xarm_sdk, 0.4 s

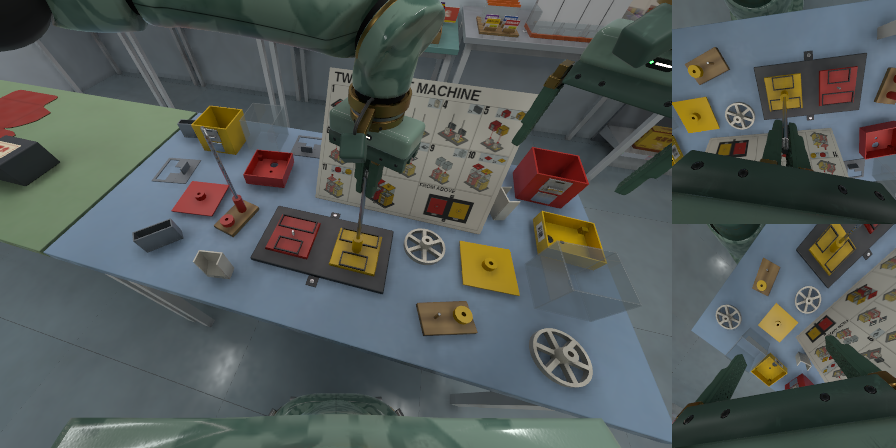R 421 -288 302, -1 1 -100, 75 67 0, 110. L 457 -48 215, 1 0 -100, 58 82 0, 7. Base. Head 0 54. Camera 178 0 496, 59 0 -81, 0 -100 0
right.set_servo_cartesian([421.1, -288.4, 302.5, -179.9, -0.5, 131.8])
right.set_gripper_position(850)
left.set_servo_cartesian([456.8, -48.4, 214.6, 179.8, 0.7, 144.7])
left.set_gripper_position(57)
base.move(0.0, 0.0, 0.0)
head.move(0.1, 53.9)

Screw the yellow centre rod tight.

right.set_servo_cartesian([419.9, -288.6, 302.8, -179.9, -0.5, 131.8])
left.set_servo_cartesian([456.5, -48.5, 215.0, 179.9, 0.7, 144.5])
left.set_gripper_position(3)
base.move(-0.1, 0.1, 0.0)
